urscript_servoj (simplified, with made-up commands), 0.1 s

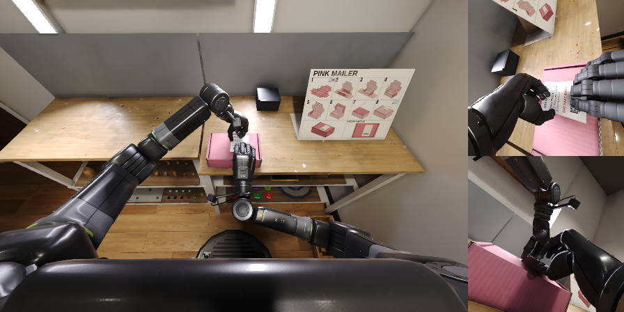R joints 20 20 -74 106 -82 -76 93, 434 -20 103, 93 -3 -37, 37 -2 93, 18, tips 15 29 124, 21 62 126, 4 62 125, -12 63 122, -27 65 109. L joints 58 13 -55 81 54 -79 -4, 515 -10 85, -8 13 -99, -55 82 15, 29, tips 15 -24 125, 21 -68 125, 4 -69 125, -12 -70 122, -28 -72 109. Torso joints 306. Base. Head 0 54. Camera 77 0 586, 56 0 -83, 0 -100 0
right: servoj([0.3516, 0.3468, -1.2844, 1.8424, -1.4282, -1.3250, 1.6198])
right: rq_move(206)
right: set_thumb([0.015, 0.029, 0.124])
right: set_index([0.021, 0.062, 0.126])
right: set_middle([0.004, 0.062, 0.125])
right: set_ring([-0.012, 0.063, 0.122])
right: set_little([-0.027, 0.065, 0.109])
left: servoj([1.0203, 0.2264, -0.9665, 1.4162, 0.9410, -1.3704, -0.0742])
left: rq_move(177)
left: set_thumb([0.015, -0.024, 0.125])
left: set_index([0.021, -0.068, 0.125])
left: set_middle([0.004, -0.069, 0.125])
left: set_ring([-0.012, -0.070, 0.122])
left: set_little([-0.028, -0.072, 0.109])
set_torso([0.306])
set_base([0.000, 0.000, 0.0000])
set_head([-0.0015, 0.9439])

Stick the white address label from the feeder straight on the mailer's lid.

right: servoj([0.3519, 0.3470, -1.2834, 1.8440, -1.4260, -1.3243, 1.6180])
right: rq_move(213)
right: set_thumb([0.016, 0.032, 0.124])
right: set_index([0.021, 0.063, 0.126])
left: servoj([1.0130, 0.2230, -0.9761, 1.3992, 0.9392, -1.3711, -0.0783])
left: rq_move(152)
left: set_thumb([0.016, -0.025, 0.125])
left: set_index([0.021, -0.081, 0.127])
left: set_middle([0.003, -0.075, 0.127])
left: set_little([-0.027, -0.071, 0.109])
set_base([0.000, 0.000, -0.0001])
